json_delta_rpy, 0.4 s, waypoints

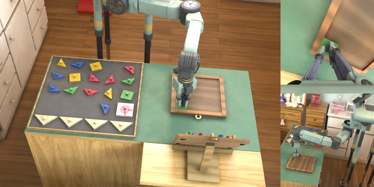R 708 326 778, -1 0 -100, -46 89 1, 10. Base. Camera 1782 208 2022, -66 -4 -75, -9 100 3

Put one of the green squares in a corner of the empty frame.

{"arm": {"position": {"x": 0.4, "y": -1.4, "z": 0.0}, "rotation": {"roll": -0.2, "pitch": -0.4, "yaw": -0.5}, "grip": 0.21}, "base": {"forward": -0.1, "left": 0.2, "turn_left": 0.0}}
